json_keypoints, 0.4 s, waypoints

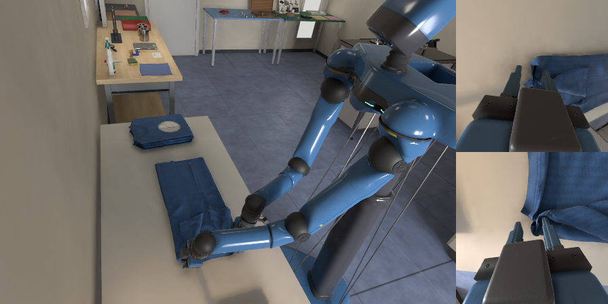R 448 125 35, 20 17 -97, 44 -90 -6, 42. L 654 188 34, 27 -31 -91, 7 -94 34, 43. Base. Camera 642 840 1061, -12 -79 -60, -99 7 10
{"right": {"points": [423.4, 105.4, 150.4, 434.0, 153.6, 36.7, 461.2, 97.4, 32.6]}, "left": {"points": [621.3, 224.8, 143.5, 656.5, 158.3, 44.8, 651.9, 217.1, 23.5]}, "base": [0.0, 0.0, 0.000]}

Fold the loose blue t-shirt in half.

{"right": {"points": [423.3, 109.4, 183.8, 432.2, 163.3, 72.4, 458.7, 107.2, 65.0]}, "left": {"points": [619.5, 232.4, 178.8, 654.0, 169.7, 77.5, 648.7, 229.2, 58.3]}, "base": [-0.1, 0.0, 0.000]}
